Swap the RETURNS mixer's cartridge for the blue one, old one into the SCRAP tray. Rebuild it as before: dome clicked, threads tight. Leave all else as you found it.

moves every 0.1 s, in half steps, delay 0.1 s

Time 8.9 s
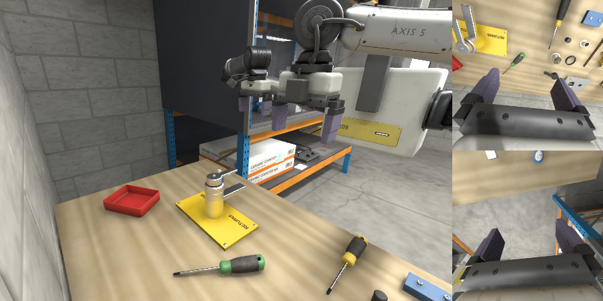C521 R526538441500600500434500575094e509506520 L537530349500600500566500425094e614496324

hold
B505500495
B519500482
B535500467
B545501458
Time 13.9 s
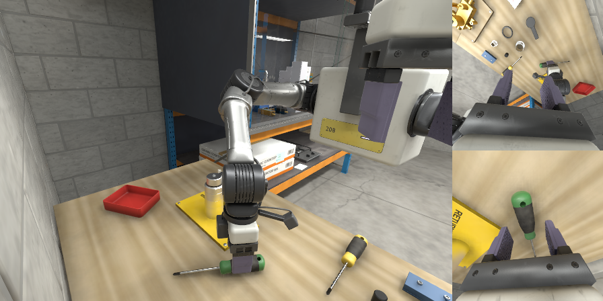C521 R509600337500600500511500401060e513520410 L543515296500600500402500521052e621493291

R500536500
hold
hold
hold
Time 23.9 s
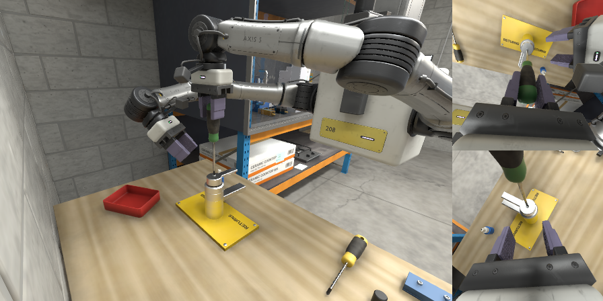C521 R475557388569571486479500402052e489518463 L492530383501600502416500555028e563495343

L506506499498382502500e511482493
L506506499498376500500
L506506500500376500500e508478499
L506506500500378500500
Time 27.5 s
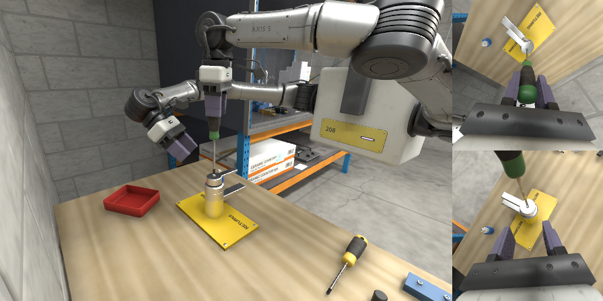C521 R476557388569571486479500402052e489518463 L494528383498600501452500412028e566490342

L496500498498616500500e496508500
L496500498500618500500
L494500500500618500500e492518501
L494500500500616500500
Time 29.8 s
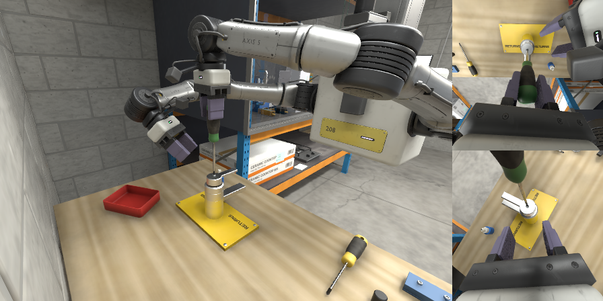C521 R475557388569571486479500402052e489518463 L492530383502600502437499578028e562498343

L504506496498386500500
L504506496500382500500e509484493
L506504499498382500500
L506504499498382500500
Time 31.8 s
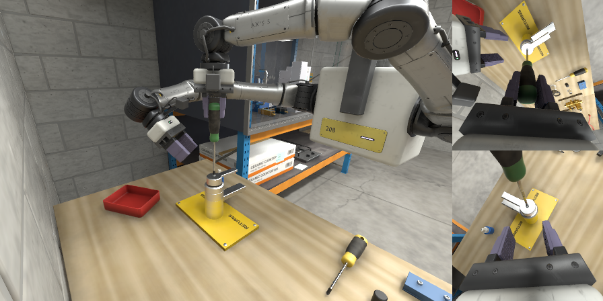C521 R475557388569571486479500402052e489518463 L493530385500600498598500517028e567479354

L498502500500404500500
L500496500500440500500
L500490500498484500500
L502488500500536500500
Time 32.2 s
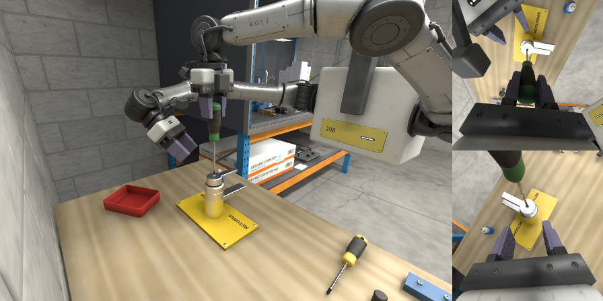C521 R476557388569571486479500402052e489518463 L493530385501600499575500566028e568478355

L504492502500576500500
L504498500500600500500e498512482
L504500500500612498500
L504500498500616498500e498514480
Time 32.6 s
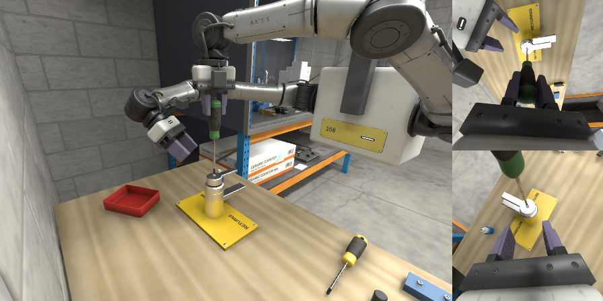C521 R476557388569571486479500402052e489518463 L493528385500600498599500517028e567480352

L504500496500616500500
L504500496500616500500
L504502496500616500500e500516478
L502500496500616500500
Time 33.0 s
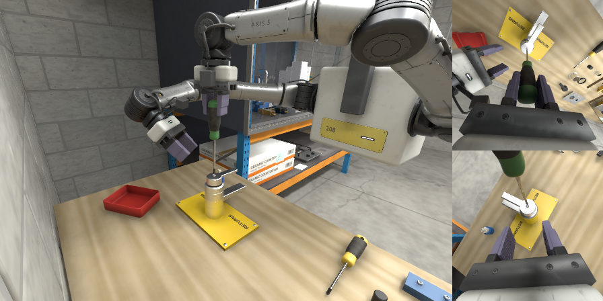C521 R476557388569571486479500402052e489518463 L494528385499600498578499438028e567484347

L502498496500616500500
L500500494500618500500e498520482
L499500494500618500500
L498500496500616500500
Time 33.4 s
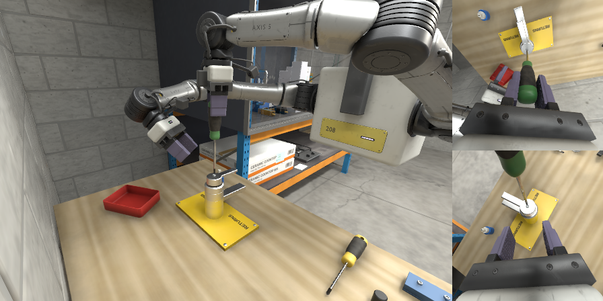C521 R476557388569571486479500402052e489518463 L495528384498600500505500400028e566488343

L498500496500616500500e495518492
L496500496500618500500e498506498
L494500496498618500500
L494500500498616500500e492514503
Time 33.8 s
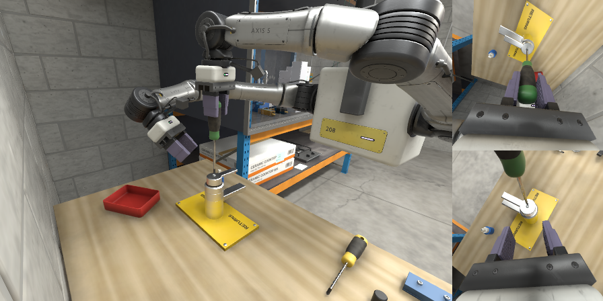C521 R476557388569571486479500402052e489518463 L494528383498600501429500430028e565491342

L496500500500616500500
L496498500500616500500
L496500500500618500500e492514505
L494500503500618500500
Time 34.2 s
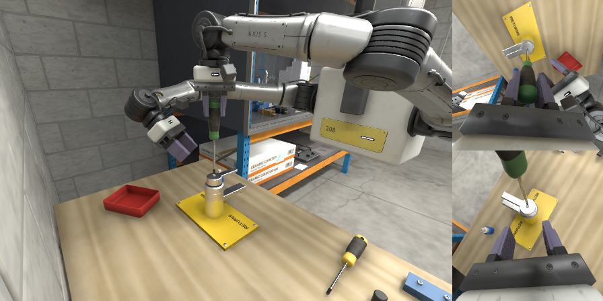C521 R476557388569571486479500402052e489518463 L493528383500600502400500506028e563495343

L494500503500616500500
L496500504500608500500e493512507
L498498504500594500500
L500500502500558500500
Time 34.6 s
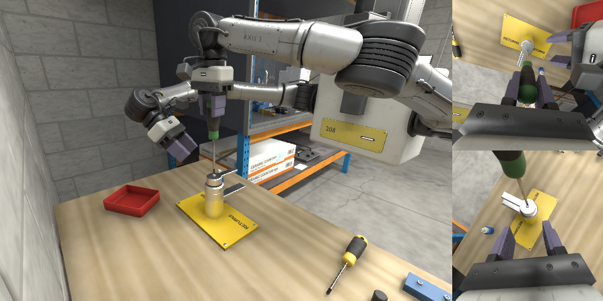C521 R476557388569571486479500402052e489518463 L492528383501600502436500577028e562497344

L500500502500522500500
hold
hold
hold
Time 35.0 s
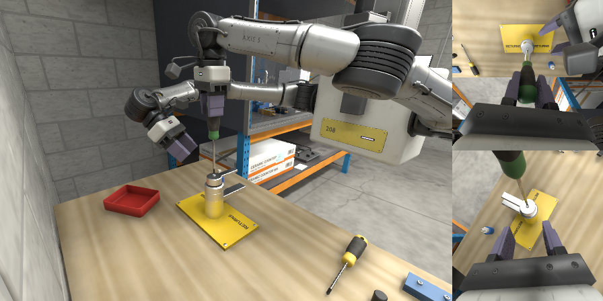C521 R476557388569571486479500402052e489518463 L492528384501600501450500586028e561498345

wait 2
L500504500
L502506502
L502510502
L500512500500494500500
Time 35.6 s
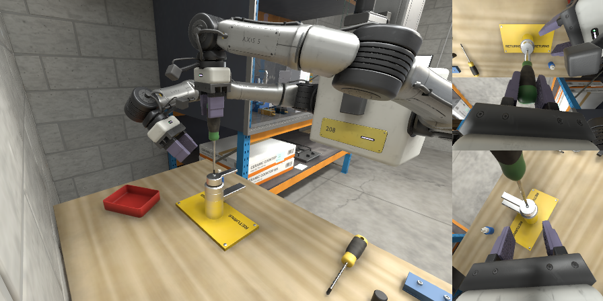C521 R476557388569571486479500402052e489518463 L492529384501600501450500586028e561498344

L500508498500462500500
L502508496500426500500e505492492
L504506496500400500500e509486491
L504504496500388500500
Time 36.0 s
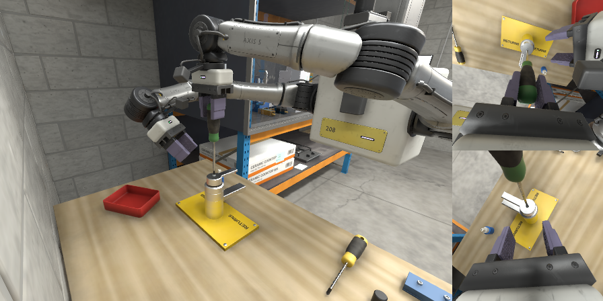C521 R475557388569571486479500402052e489518463 L492530383501600502417499556028e562497343

L504504498500382500500
L504504498500382500500e508484495
L506504499500382500500
L506504500500384500500e508478499
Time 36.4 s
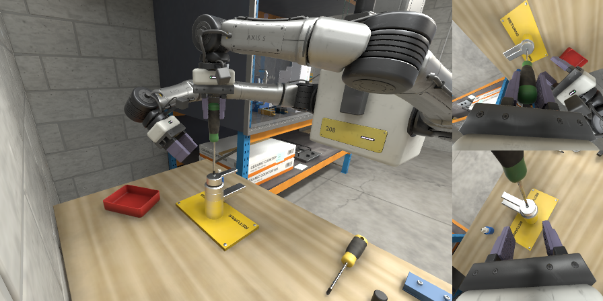C521 R475557388569571486479500402052e489518463 L493530383499600503401499485028e564495342

L506504502498384500500
L504504502498382500500
L504504502500382498500e507478509
L504504502500384500500
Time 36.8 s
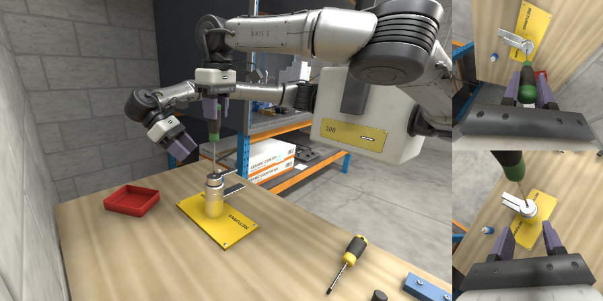C521 R475557388569571486479500402052e489518463 L494530383498600501445500416028e565491342

L504504504498382500500
L501504506498382498500e502478520
L501504506500382498500
L501504506500384500500
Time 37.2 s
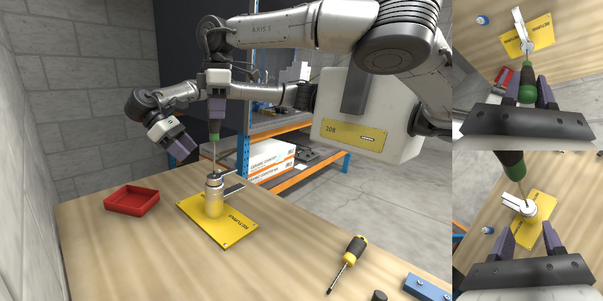C521 R475557388569571486479500402052e489518463 L494530385498600499537500407028e567485345

L500504504500384500500e502480522
L498504504500382498500
L498504504500384498500e502482528
L498504504500384498500
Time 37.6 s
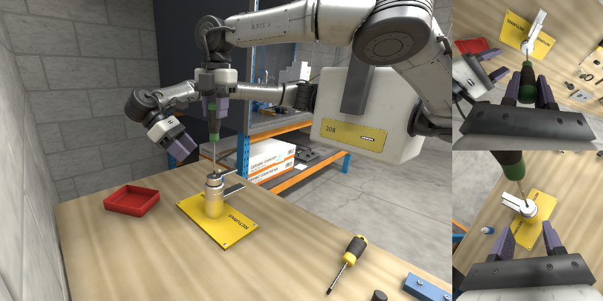C521 R475557388569571486479500402052e489518463 L494529385499600498594500465028e567481350

L498504502500382500500
L498504502500384498500e500484526
L496504502500392498500
L496502502500406498500e497500512
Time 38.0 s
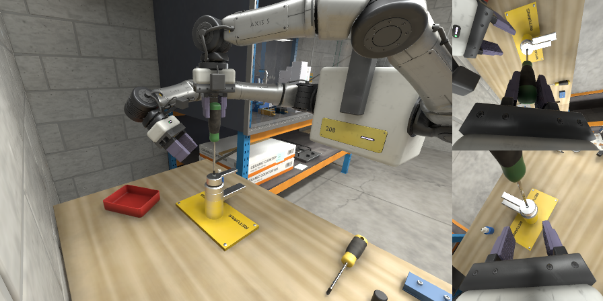C521 R475557388569571486479500402052e489518463 L493529385501600499589500545028e568478355

L500496502498442500500
L502488500500484500500
L502488500500534498500
L502494500500576498500
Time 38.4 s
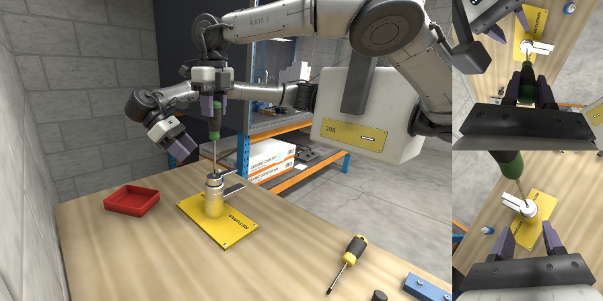C521 R476557388569571486479500402052e489518463 L493528385502600498581500559028e567478355

L504500502500602500500
L506500500500612500500e500512478
L506500499500616500500
L504498496500616500500e500514478
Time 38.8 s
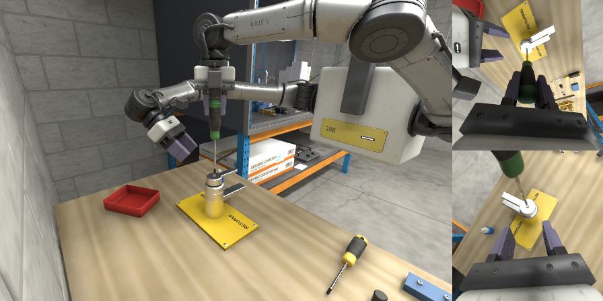C521 R476557388569571486479500402052e489518463 L494528386500600497600500495028e567481351

L504500496500616500500
L502500496500616498500e500518480
L502500496500616498500
L500500496500616500500e497516484
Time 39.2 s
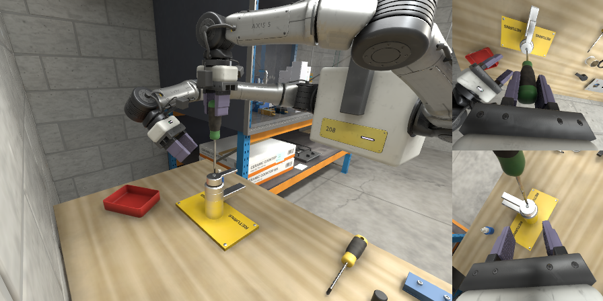C521 R476557388569571486479500402052e489518463 L495528385499600498554499416028e566485346

L500500494500616500500
L500498494500616500500
L498500496500616500500e495520490
L496500496500618500500e498508496
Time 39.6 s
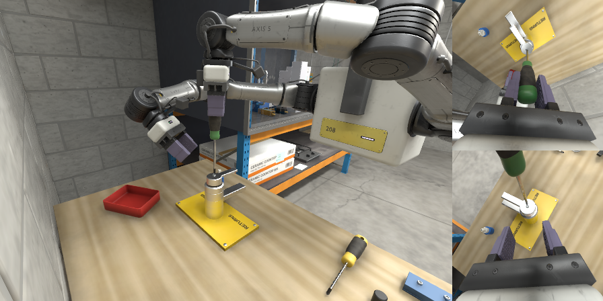C521 R476557388569571486479500402052e489518463 L495528384498600500474500404028e566490342

L496500496500618500500
L496500498500616500500e494514498
L494500498500616500500
L494498500500616500500
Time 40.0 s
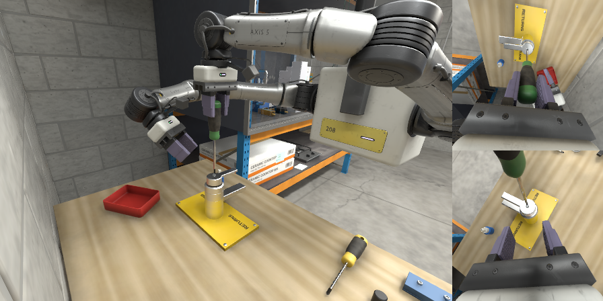C521 R476557388569571486479500402052e489518463 L494528383499600502410500456028e565493342

L494500500498618500500e492516505
L496500502498618500500
L496500504500616500500
L496502504500616500500e493512507
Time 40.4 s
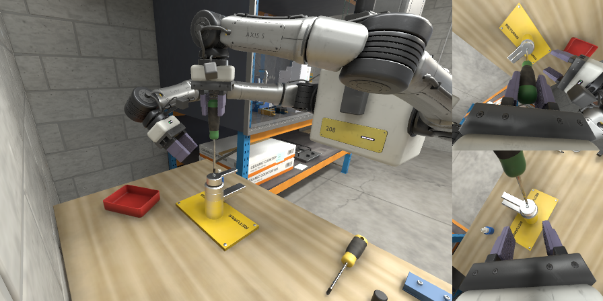C521 R476557388569571486479500402052e489518463 L493528383501600502407500538028e562497343

L496498504500610500500
L498498504500594500500
L498500502500558500500
L500500500500522500500
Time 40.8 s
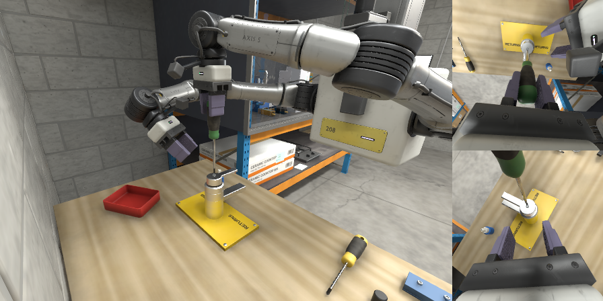C521 R476557388569571486479500402052e489518463 L492528384502600501449500586028e561498345

hold
L500500500
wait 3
L500502502
L498506502
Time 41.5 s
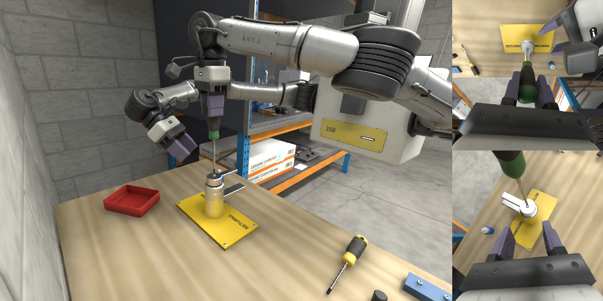C521 R476557388569571486479500402052e489518463 L492528384502600501450500587028e561499345

L498510502
L500512500500494500500
L502508498500462500500e504494494
L502506496502426500500e507490491
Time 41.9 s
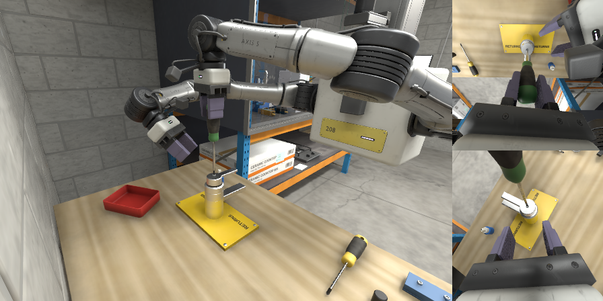C521 R475557388569571486479500402052e489518463 L492529384502600501441500581028e561499344

L502504496500400500500
L504504498500388500500
L504504498500382500500e509486491
L506504499500382500500
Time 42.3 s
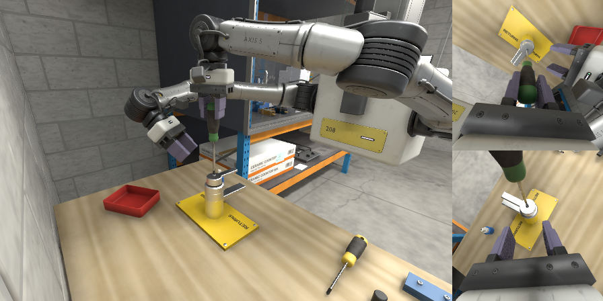C521 R475557388569571486479500402052e489518463 L493529383500600502402500518028e563496343

L506504500500382500500
L506504500500382500500e508482497
L506504502500382500500
L506504502500382500500
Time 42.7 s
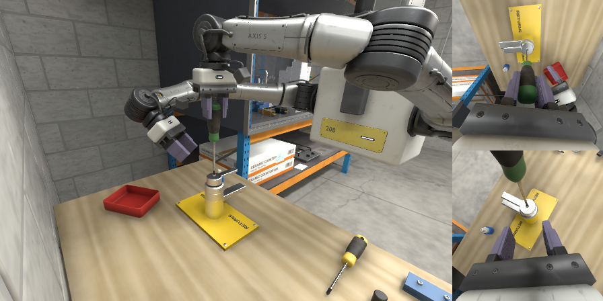C521 R475557388569571486479500402052e489518463 L494529383498600502421500438028e565492342

L504504504500382500500e507478507
L504504504500382500500
L501504506500382500500
L501504506500382500500e505480514
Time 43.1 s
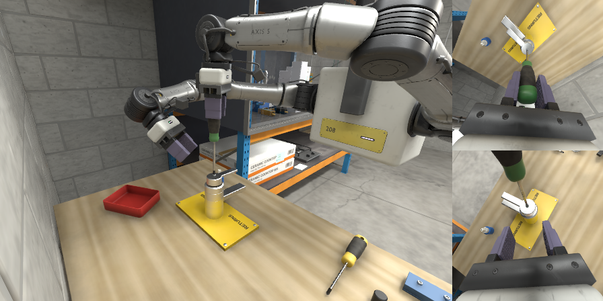C521 R475557388569571486479500402052e489518463 L494529384498600500495500400028e566488343

L501504506500382500500
L500504506500382500500e504478518
L500504506500384500500
L498504504500382500500e502480522
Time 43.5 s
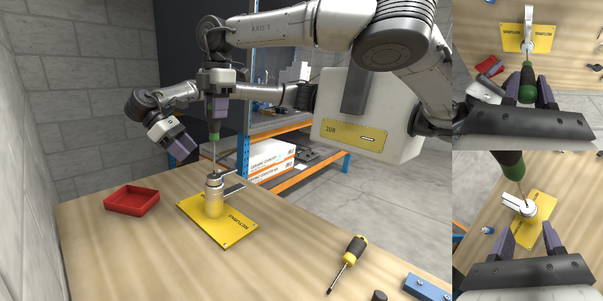C521 R475557388569571486479500402052e489518463 L494529385499600498571500430028e567484347

L498504504500382500500
L496504504500382500500e502484524
L496504502500384500500
L496504502500384500500e502486524
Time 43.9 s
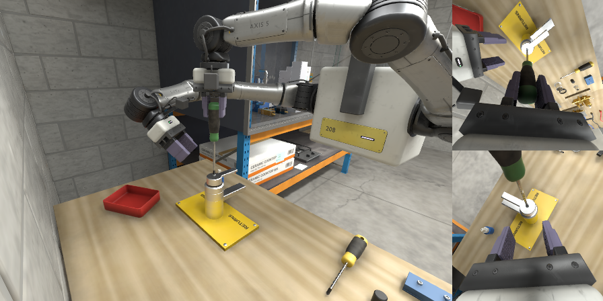C521 R475557388569571486479500402052e489518463 L493529386500600498600500506028e567481352

L496504500500392500500
L496502500500406500500
L498496500500442500500
L500488500500482500500e505490508
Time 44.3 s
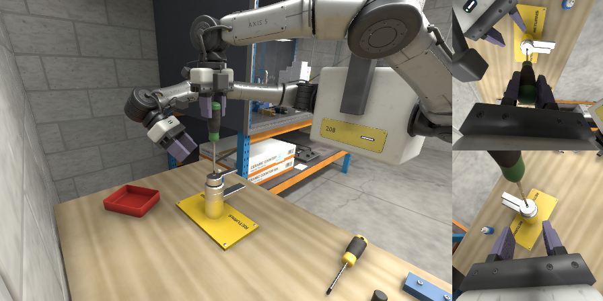C521 R476557388569571486479500402052e489518463 L492529385502600498576500565028e567479355

L502488502500534500500e504494500
L504494502500574500500e501504488
L506500500500600500500
L506500499500612500500e500514476
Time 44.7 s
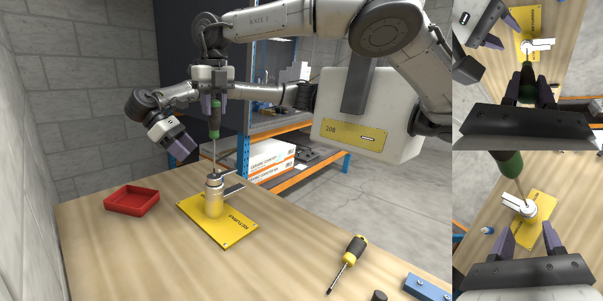C521 R476557388569571486479500402052e489518463 L493528386501600498597500526028e567479353

L504500498500616500500
L504500498500616498500e498516478
L504498496500618498500
L504500496500616500500e498514480
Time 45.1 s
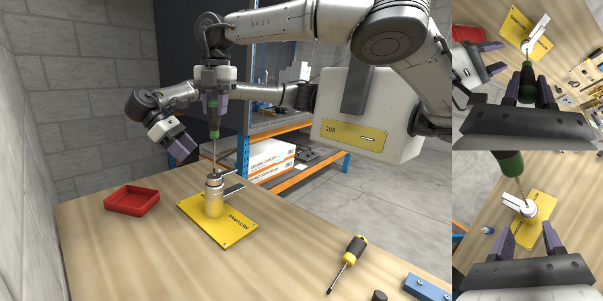C521 R476557388569571486479500402052e489518463 L494528385499600498583499445028e567483348

L502500494500616500500
L500500496500616500500e498518482
L500500496500616500500
L500500494500616500500e495518486
